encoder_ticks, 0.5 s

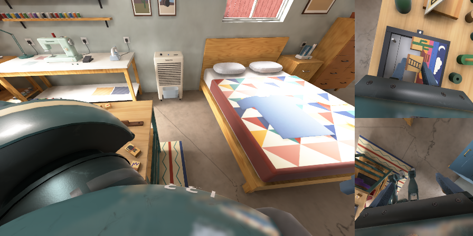R joints 113 58 -93 123 -71 97 -114, 356 -216 319, 0 0 -100, 0 -100 0, 110. L joints 59 130 -112 111 -114 53 130, 2 639 84, -28 29 -92, 71 70 0, 39. Torso joints 418. Base. Head 39 44. Camera 93 52 570, 56 46 -69, 64 -77 0
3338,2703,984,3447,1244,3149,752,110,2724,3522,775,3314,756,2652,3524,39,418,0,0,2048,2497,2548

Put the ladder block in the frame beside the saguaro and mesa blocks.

3338,2703,984,3447,1244,3149,752,110,2727,3516,766,3308,756,2648,3530,29,418,0,0,2048,2497,2548
